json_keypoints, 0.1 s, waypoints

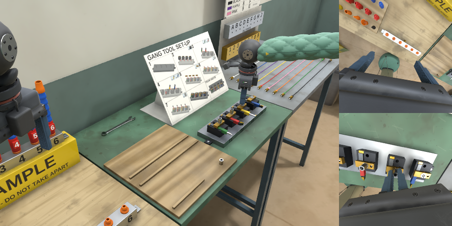R 498 -833 949, 0 0 -100, 11 -99 0, 12. L 744 6 1207, 0 0 -100, 0 -100 0, 110. Camera 350 268 1559, 33 -78 -53, -92 -40 0
{"right": {"points": [497.7, -833.4, 1069.2, 496.1, -817.2, 949.2, 499.7, -849.1, 949.2]}, "left": {"points": [743.9, 5.7, 1327.1, 743.8, -59.0, 1207.0, 743.6, 71.0, 1207.3]}}

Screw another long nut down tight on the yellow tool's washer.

{"right": {"points": [496.5, -832.6, 1067.2, 502.2, -819.0, 947.2, 491.1, -845.9, 947.2]}, "left": {"points": [743.7, 5.9, 1327.1, 743.8, -58.9, 1207.0, 743.5, 71.1, 1207.2]}}
